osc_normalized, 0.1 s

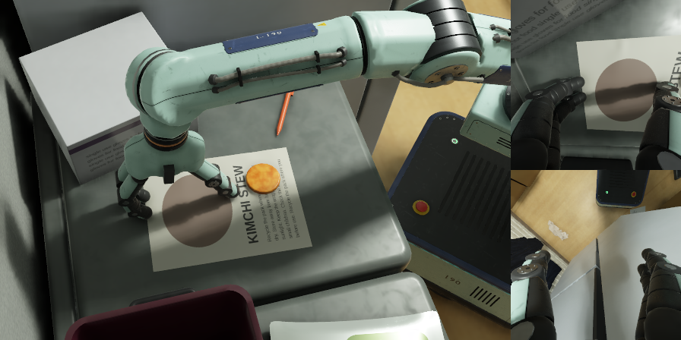R 490 -225 1154, 0 0 -100, 0 100 0, 152, tips 0 -92 177, 15 90 178, -15 90 178. L 549 775 927, 7 7 -100, -74 -67 -10, 118, tips 0 112 166, 15 -28 178, -15 -29 178. Camera 213 1144 1810, 23 -48 -85, -86 -50 5

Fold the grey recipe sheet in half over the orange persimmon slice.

[0.000, 0.000, 0.000, 0.000, 0.000, 0.000, -1.00, 0.000, 0.000, 0.000, 0.000, 0.000, 0.000, 0.000, 0.000, 0.000, 0.000, 0.000, 0.000, 0.000, 0.000, 0.000, -0.52, 0.000, 0.008, -0.005, 0.000, 0.000, 0.000, 0.000, 0.000, 0.000]
